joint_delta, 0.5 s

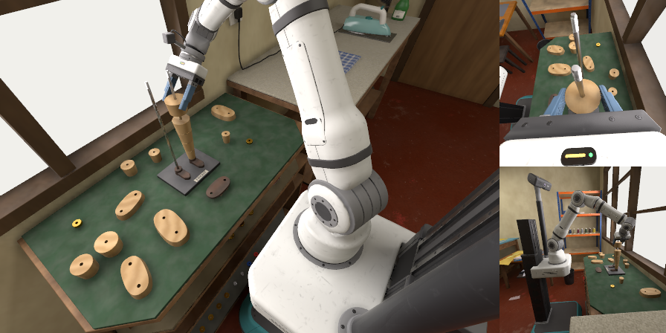R joints 21 30 93 43 79 52, 589 -43 1043, 1 71 -71, 100 -1 0, 61. Torso joints 481. Base. Camera 48 319 1443, 40 -53 -75, -81 -58 -2

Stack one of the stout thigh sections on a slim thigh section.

R499521515505473476515
